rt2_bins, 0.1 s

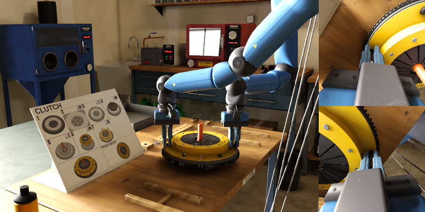R 272 -58 899, -1 0 -100, -100 -7 1, 11. L 529 -82 901, 0 0 -100, -100 -8 0, 11. Base. Camera 516 1194 1343, 3 -97 -23, -100 -3 -1

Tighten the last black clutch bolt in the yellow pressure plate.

0 128 128 128 128 128 126 186 129 128 128 128 127 126 186 128 128 128
